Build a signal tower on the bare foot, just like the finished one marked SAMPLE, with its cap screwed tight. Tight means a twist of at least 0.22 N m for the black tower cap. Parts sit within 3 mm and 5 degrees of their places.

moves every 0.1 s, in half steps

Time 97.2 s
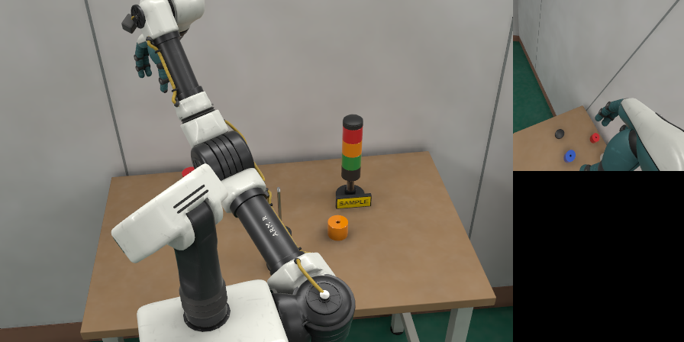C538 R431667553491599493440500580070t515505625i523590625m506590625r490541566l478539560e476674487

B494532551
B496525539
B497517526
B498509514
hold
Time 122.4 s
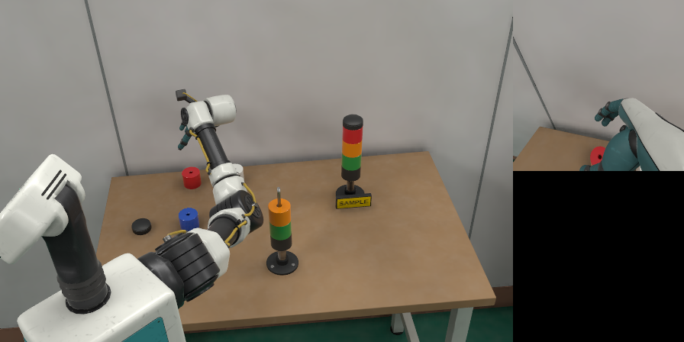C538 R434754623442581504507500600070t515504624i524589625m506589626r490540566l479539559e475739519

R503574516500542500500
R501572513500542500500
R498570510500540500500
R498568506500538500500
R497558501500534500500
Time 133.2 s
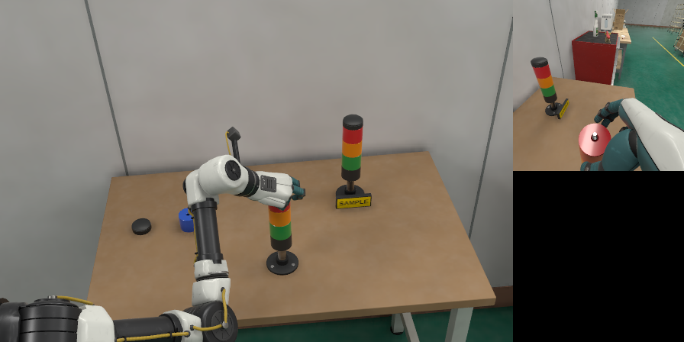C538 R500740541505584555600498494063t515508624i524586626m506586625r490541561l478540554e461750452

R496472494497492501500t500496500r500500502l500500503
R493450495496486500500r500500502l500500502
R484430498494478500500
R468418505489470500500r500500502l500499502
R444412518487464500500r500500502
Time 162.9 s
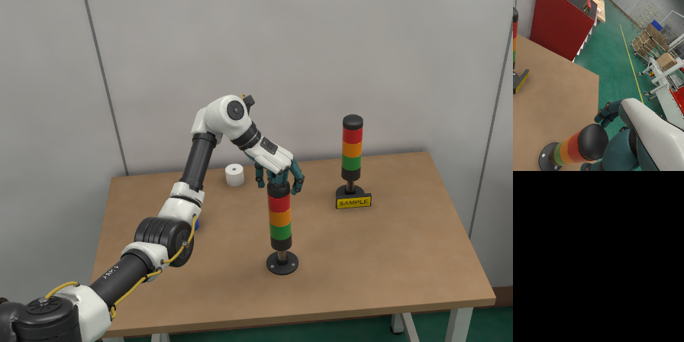C538 R500734542500600500598500479065t515507625i524587625m506587625r490540562l478539556e441724485

R499496497500404500500r500500502
R497496497500394500500r500500502l500500502
R497496497500388500500r500500502
R497494497502382501500r500500502
R499494497502380501500
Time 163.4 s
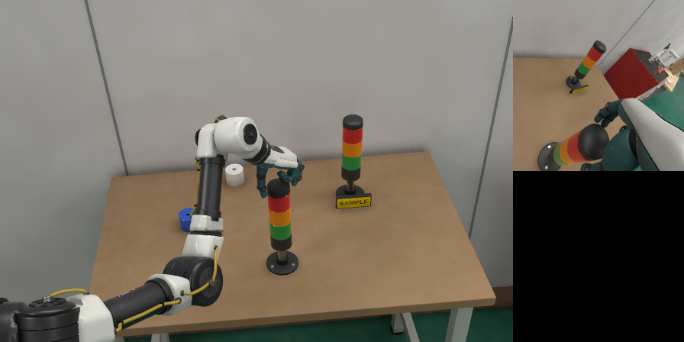C538 R500734542500600499577500564064t514507625i524586625m506587625r490540565l478539559e456736469

R497494497502382501500t501504500i500495500m500495500r500500501
R497496497501386503500
R496494499501392503500i500495500m500495500
R498492499503402503500t500504500i500495500m500495500
R498494499503418503500t500504500i500495500m500495500
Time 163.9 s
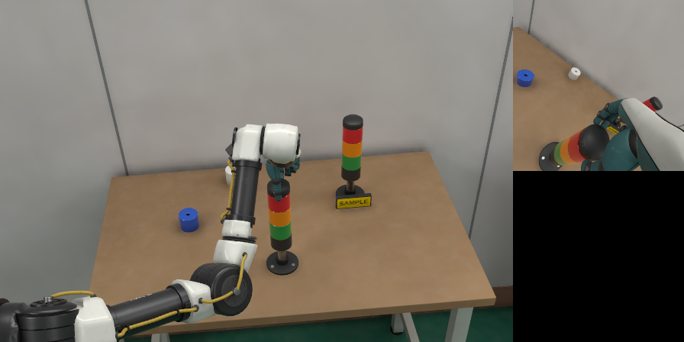C538 R500734542501600499493501600055t515511625i524580625m506581626r490540566l478539559e469728460

R499494497502470501500t500504500i500495500m500495500
R497496497500526500500t500504500i500495500m500495500
R498496495500574500500t500499500i500495500m500500499
R500496496500596500500t500503500i499498500m500498499
R499498497500608500500t501507499i499496499m500495498r500501498l501500499
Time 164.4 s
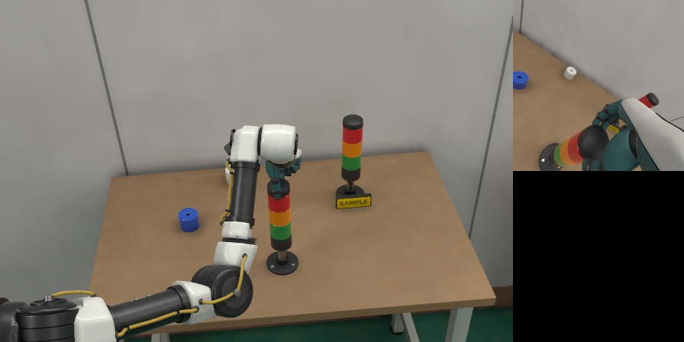C538 R500734542500600500515500599049t515513625i524577626m506579625r490540566l478539559e469731459

R499498497500616500500t501512499i499494499m500493499r500500497l501500497
R499496497500618500500
R499496497500620500500t500510499r500500497
R497496497498618499500i499494499r500500497l501500498
R497496497498616499500l501501498
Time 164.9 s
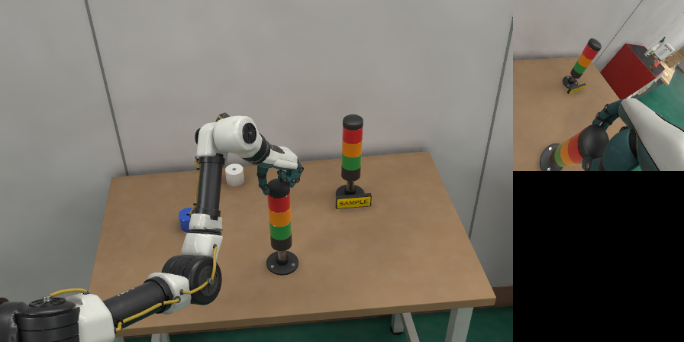C538 R500734542499600501591501541047t516515625i524576625m507577625r491540561l479539556e451735474

R497496497496612499500t500509499l500500498
R498496495496600499500t500504500i499497500m500497500l500500499
R498496495498584499500t500499500i500501500m500501500r500500501l500499501
R498496495498572499500t500498500i500503500m500502500
R495496496498552499500t500496500i500505500m500505500
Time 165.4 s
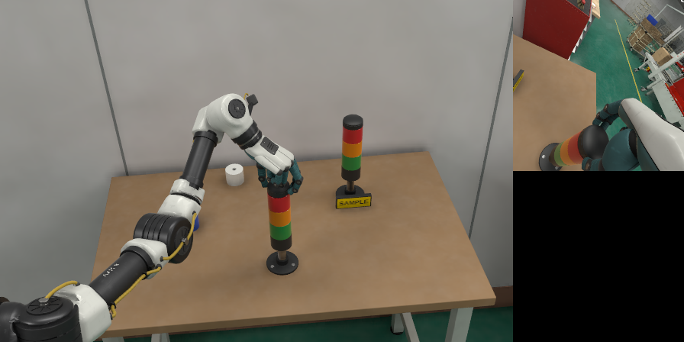C538 R500734542500600500593500462050t515513625i525578625m507579626r491540561l479539555e439718488

R495496496501528498500t500492500i500510500m500508500r500500502l500500502
Rt500494500i500508500l500500503
R500496496500500500500i499505500r500500502
Ri499501500r499500502
R497496497l500500502
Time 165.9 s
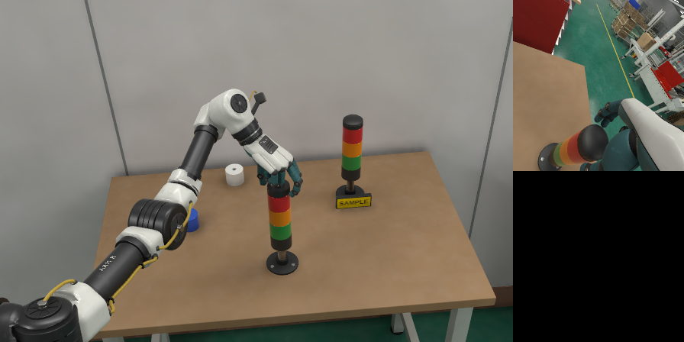C538 R500734542500600500587500451065t515507625i524587626m507586626r491540563l479539558e438713489

Rt500501500r500500502
Rt500501500
hold
hold
R497498497
hold
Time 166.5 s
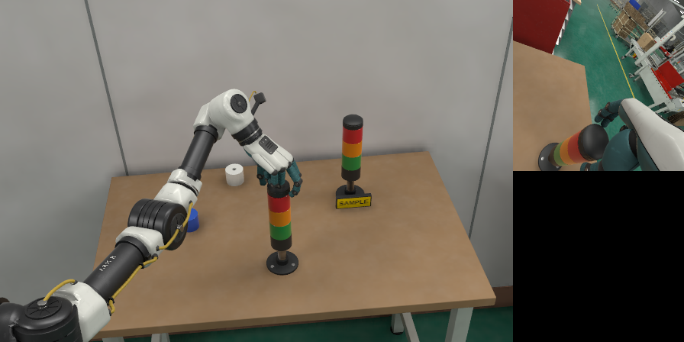C538 R500734542500600500587500451064t515507625i524587626m507586626r491540565l479539560e438713489

hold
hold
R497494497500478500500
R497494497500454500500
R498496495500440500500
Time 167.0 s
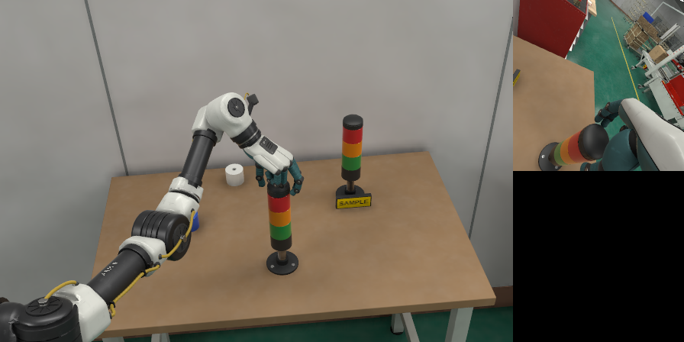C538 R500734542500600499595500469064t515507625i524587626m507586626r491540565l479539560e439719488

R498498495502428501500
R500496496502412501500
R499496497500396500500r499500501
R497494497501388498500
R497496497500384500500
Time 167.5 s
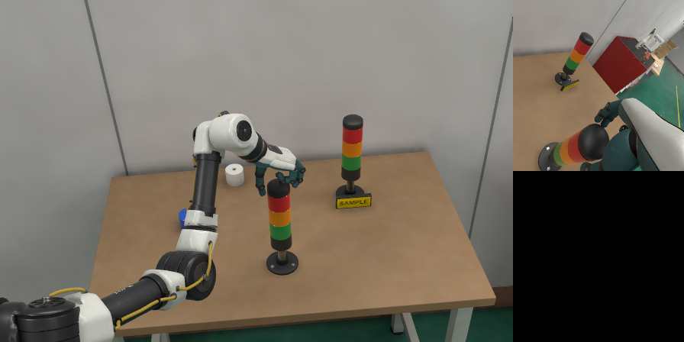C538 R500735542501600499587500550064t515507625i524587626m507586626r490540566l479539560e451735475

R497496497502382501500
R498494499501382503500t500503500i500497500m500496500
R497494497501384503500t500504500i500496500m500495500
R497494497501388503500i500496500m500495500
R497494497501398503500t500504500i500495500m500495500
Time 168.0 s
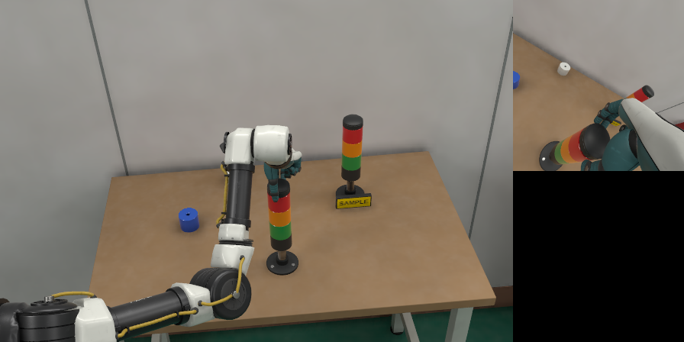C538 R500735541501600499507501600056t515511625i524583626m507582626r490540566l479539560e469731459

R498494499503410503500t500504500i500495500m500495500
R498494499503448503500i500495500m499500500
R498496499502504501500t500504500i500495500m500501500
R499496497500556500500t499499500i500495500
R498496495500590500500i500495500
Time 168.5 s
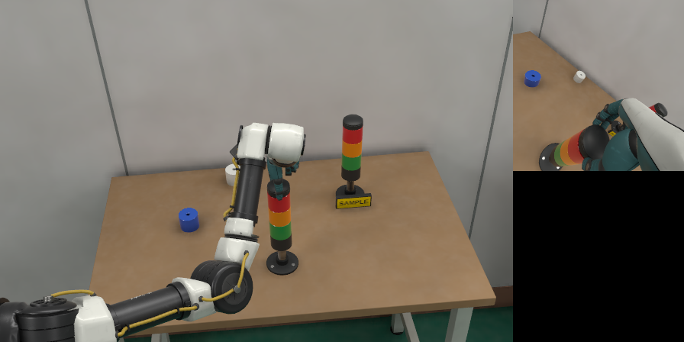C538 R500734542500600500499500600050t515513625i524577626m507581626r490540566l479539560e470728460

R499496497500604500500t500503499i500498499m500497499
R499498497500612500500t501508499i499496499m500495499r500501498l500500498
R499498497500616500500t501512499i499494499m500493499r500500497l501500497
R499496497501620498500i499493499
R499496497498620499500t500511499i499492499m499494499r500500497l501501497
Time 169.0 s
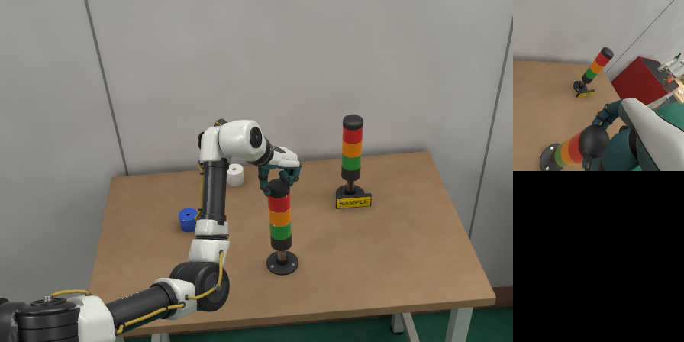C538 R500735542499600501583500556047t516516624i525577625m507578625r490540563l479539557e457737468

R498496495498618499500r500500497
R498496495498612499500l501500498
R498496495496606499500t500507499i499495499m500496499r500500499l500500499
R496496494496588499500t500502500i500499500m500499500r500500501l500500501
R496496494498576499500t500498500i500502500m500502500
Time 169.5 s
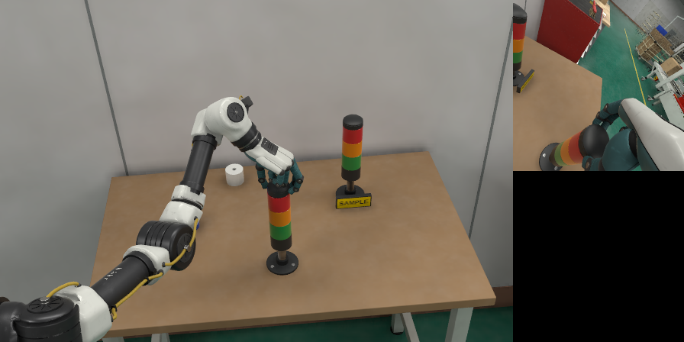C538 R500735542500600500596500472048t516515625i525577625m506579625r490540562l479540556e441724485

R496496494500556500500t500496500i500504500m500504500
R496496494500510500500t499493500i500507500m500507500r500500501
R497496497500464500500t499493500i499509500m500507500r500500502l500500502
R499498497500436500500i499506500m500504500l500499502
R499496497500418500500i499502500r500500502l500499502
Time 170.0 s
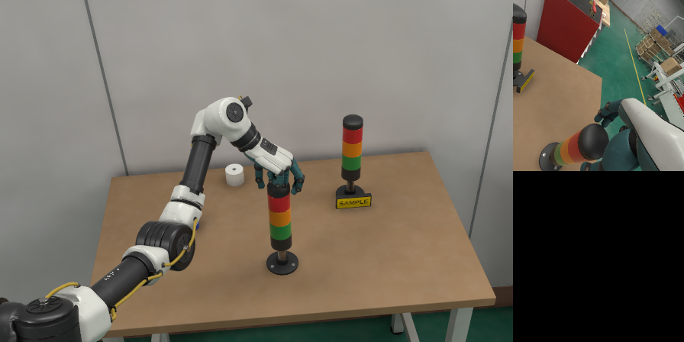C538 R500734542500600500599500484064t515507625i524587625m506587625r490540564l478539558e441724485

R499498497500402500500r500500502
R499496497500390500500l501500501
R499494497500386500500
R497494497500384500500
R497496497502382501500
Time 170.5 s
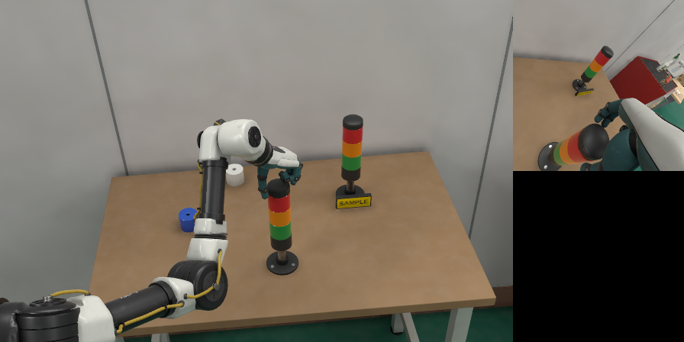C538 R500735542501600499570500571064t515507625i524586625m506587625r490540566l479539559e457736469

R497496497501382503500t500505500i500495500m500495500
R497494497501386503500
R496494499501390503500i500495500m500495500
R498494499503402503500t500504500i500495500m500495500
R498494499503420503500t500504500i500495500m500495500
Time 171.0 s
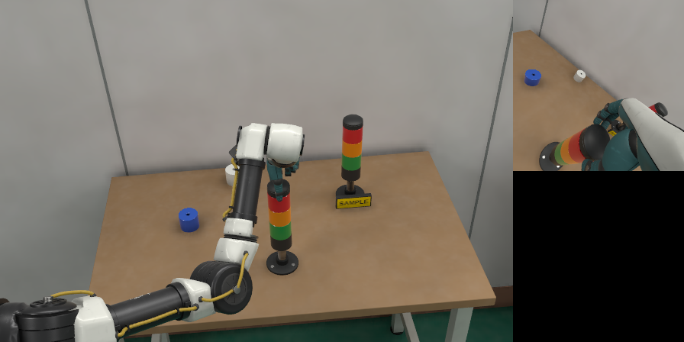C538 R500735542500600499486501599052t515512625i524580625m506580625r490540566l479539559e469728460

R499494497502470501500t500504500i500495500m500495500
R497494497502524501500t500504500i500495500m501500500
R500496496500574500500t500499500i500495500m500501500
R500496496500598500500t501502500i500499500m500498500
R497496497500610500500t501506499i499496499m499493498r500501499l500500499
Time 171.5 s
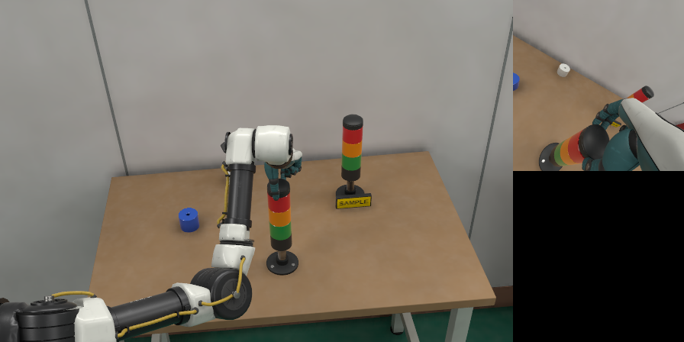C538 R500735542500600500525500597049t515514625i525577626m506579626r490540566l479539559e469731458

R499498497500614500500t501511499i499494499r500500497l500500497
R499498497500616500500i499493499m500493498
R497496497500620500500r500500497
R497496497498618499500t499510499m500494499r500500497l501501498
R497496497498614499500l501501498
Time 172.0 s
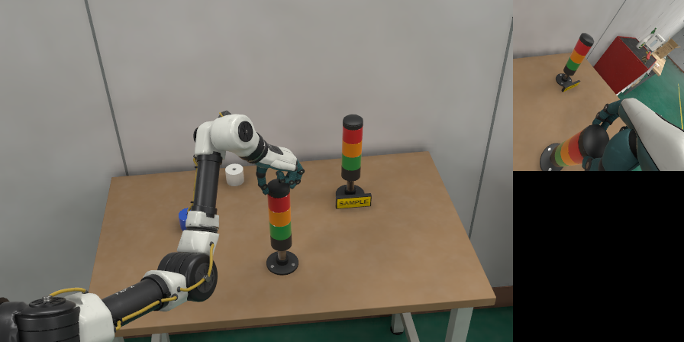C538 R500735542499600501595501532046t516516624i525577625m506578625r490540561l479540555e451736474

R497496497498612499500t499509499r500500498
R496496494498602499500t500504500i499497500m500497500
R496496494496584499500t501500500i500501500m500501500r500500501l500499501
R496496494498570499500t500497500i500502500m500502500
Rt500496500i500504500m500504500
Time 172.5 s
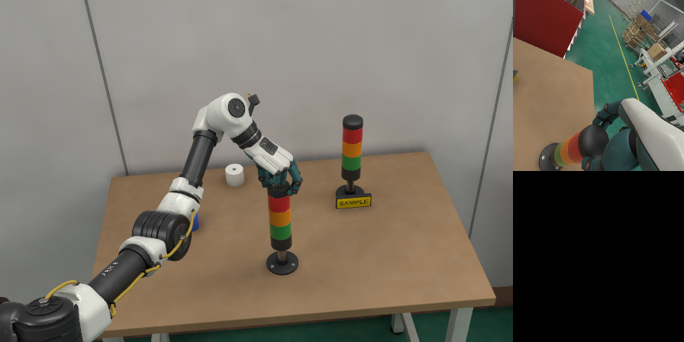C538 R500735542500600500591500458050t516514625i525579626m506580625r490540561l479539555e439719488

R495496496500490500500t499492500i500509500m500508500r500500502l500500502
R497498497500452500500i499510500l500500502
R499498497500428500500t499496500i499506500m500504500r500501503l500500503
R499496497500410500500i499501500r500500502
R499496497500396500500r500500502
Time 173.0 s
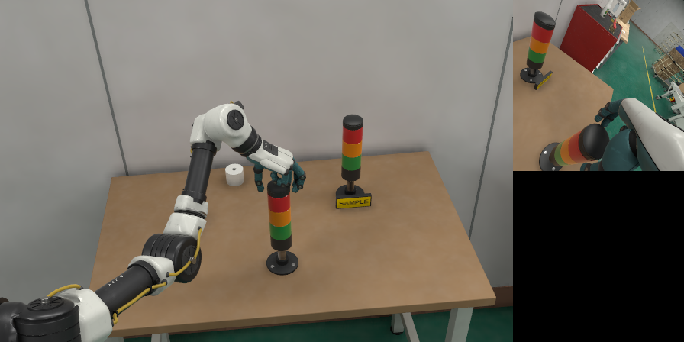C538 R500735542500600500600500508065t515507625i524587626m506587625r490540565l479539558e443730482

R499496497500388500500l500500501
R499494497500384500500i500499500r500500501
R497494497500380500500
R497494497502382501500
R497494497501384503500
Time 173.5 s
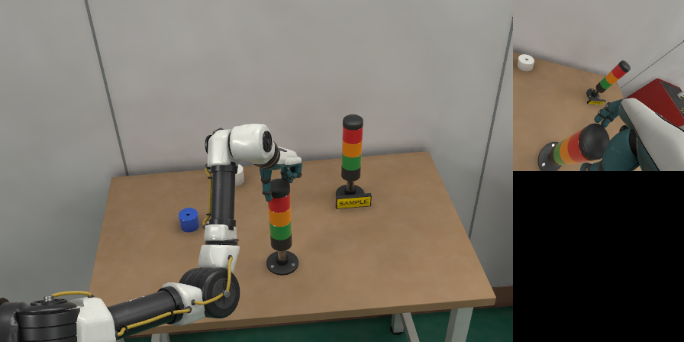C538 R500735542501600499547500588064t515507625i524586626m506587625r490540566l478539559e463736463

R496494499501388503500
R496494499501394503500t500504500i500496500m500495500
R498494499501408503500
R499494497501428503500i500496500m500495500
R496496499501460503500t500504500i500495500m500495500
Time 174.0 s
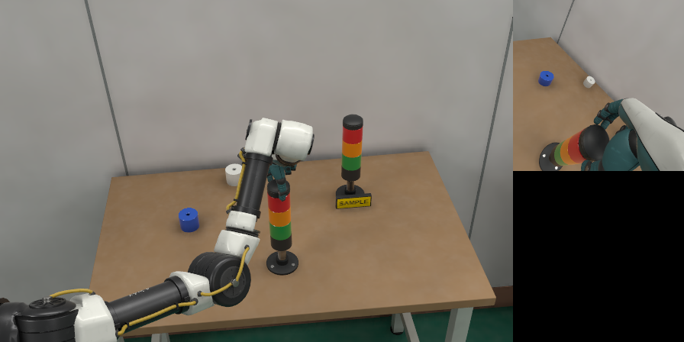C538 R500735542500600499472501596056t515510625i524582626m506581625r490540566l478539559e469725462

R497496497502486501500m500495500
Rt500504500i500495500m500495500
Rt500504500i500495500m500495500
Rt500504500i500494500m500499500
Rt500500499i500499500
R499496497500508500500t500505499i500498499m500497499
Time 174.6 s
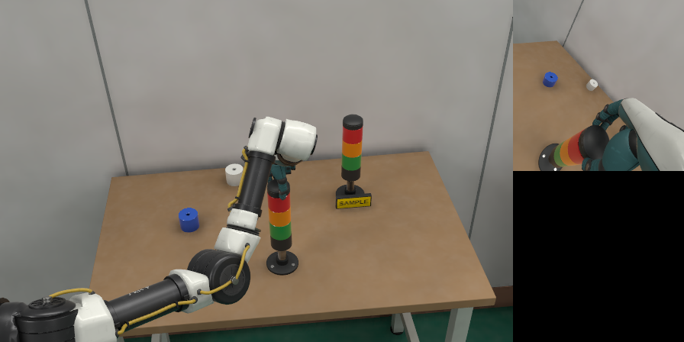C538 R500735542500600500469500595049t515513625i524576626m506578626r490540566l478539559e469724463

R500496496500532500500t500510499i499496499m500494498r500500497l501501498
R500496496500562500500t501512499i499495499m500493498
R498496495500588500500i499495499l501501497
R497496497500602500500t501511499i499493499m499492498r500500497
R497496497500610500500l500500498
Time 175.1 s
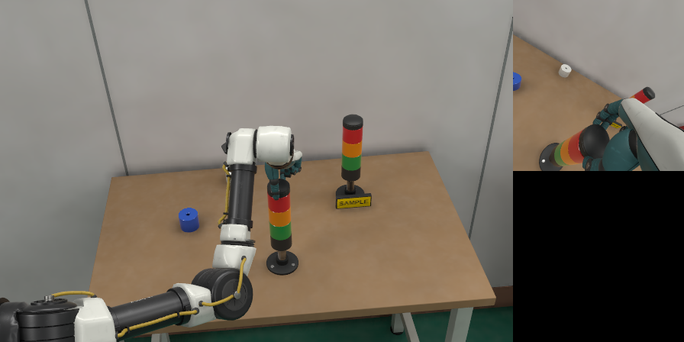C538 R500735542500600500523500597047t515516624i524577625m507578625r491540562l479540556e469732458

R499496497500616500500i499492499r500500497l500500498
R499496497500618500500r500500497l500500498
R497496497498620499500
R497496497498616499500t499511499r500501497l500501498
R498496495496614499500
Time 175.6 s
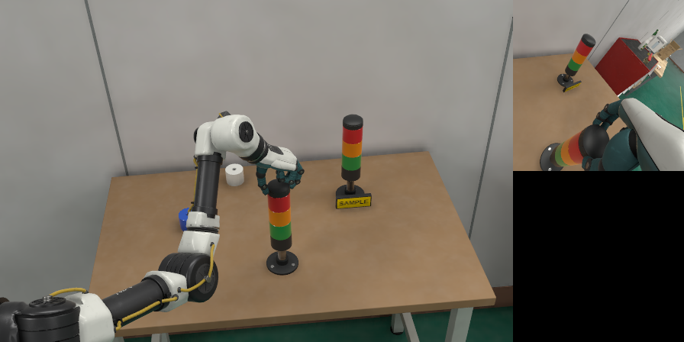C538 R500735542499600501594501533047t516515624i524576625m506577625r491540559l479540554e450735476

R496496494496608499500t499508499i499495499m500494499l500500499
R496496494496594499500t500503500i500499500m500498500r500500501l500499500
R496496494498578499500t500499500i500501500m500501500l500499501
R496496494500562500500t500497500i500503500m500503500r500499501
R495496496500520500500t500495500i500505500m500505500
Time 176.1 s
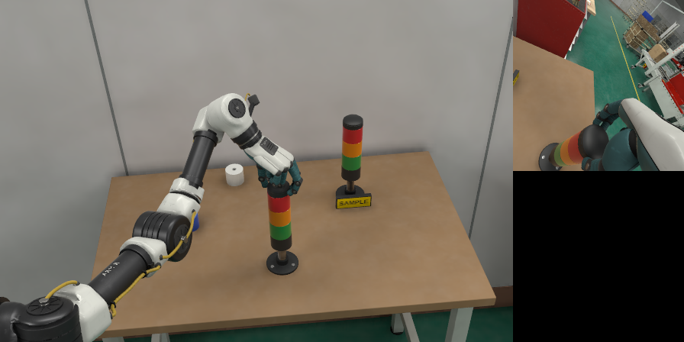C538 R500735542500600500591500459050t516513625i524578625m506579625r491540558l478540553e439718488

R494496498500472500500t500492500i500510500m500509500r500500503l501499503
R497500497500440500500t499495500m500506500r500500504l500499504
R500498496500422500500i500504500r500499504
R500496496500404500500r499500502l500500503
R499494497500392500500r499500502
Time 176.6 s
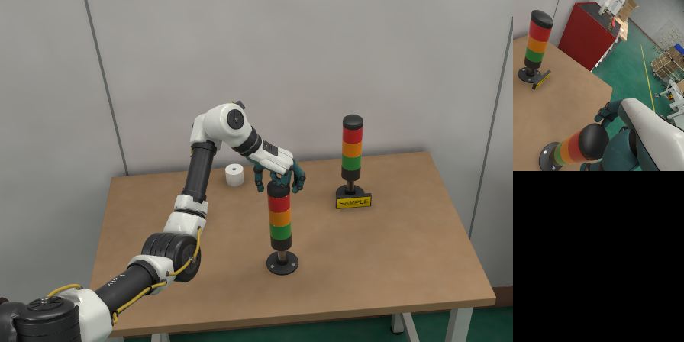C538 R500735542500600500600500507064t515507625i524587625m506586625r491539563l478539557e445731481

R499494497500386500500
R496496499500384500500r500500502l500500501
R496496499502382501500
R497496497502380501500t500504500i500495500m500495500r500501502
R497494497501384503500
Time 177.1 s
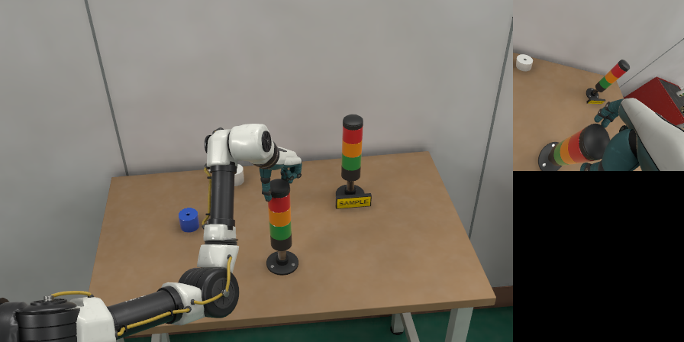C538 R500735542501600499548500588063t515507625i524586625m506585625r490540565l478539559e464735462

R497494497501390503500t500504500i499495500m500495500
R498494499503402503500t500504500i500495500m500495500
R498494499503416503500t500504500i500495500m500499500
R498494499501460503500t500504500i500495500
R496494499502514501500t500504500i500495500m500502500
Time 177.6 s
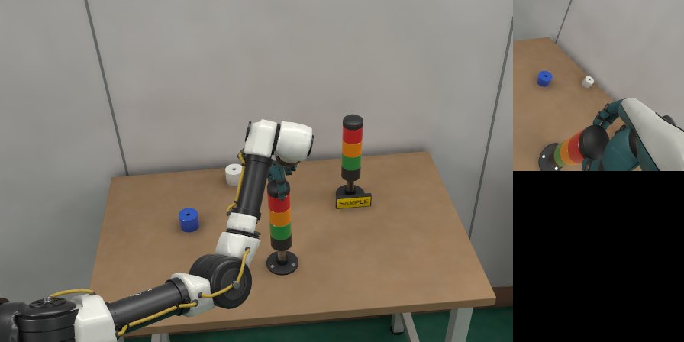C538 R500735542500600500476500597051t515513625i524578625m506580625r490540566l478539559e469725462

R498496495500564500500t500499500i500495500
R498496495500592500500t500501500i500499500m500499500
R499496497500606500500t500504499i499497499m500496499r500500499
R500498500500616500500t501510499i498494499m500494499r500500497l501501497
R501498498500618500500t501511499i498493499m500494499
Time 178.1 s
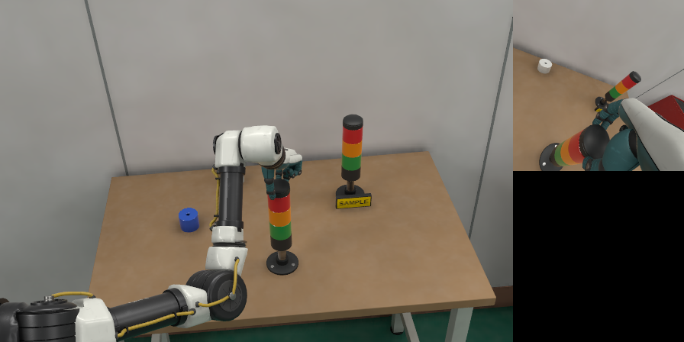C538 R500735542500600500548500588047t515515624i524577625m506579625r490540565l478539559e465735462

R499496497500618500500r500500497
R498496495498618499500t500511499i499492499m500494499r500500497l501500498
R498496495498618499500l500500498
R498496495496614499500r500500497l500500498
R498496495496602499500t500506499i499496499m500497499r500500499l500500499
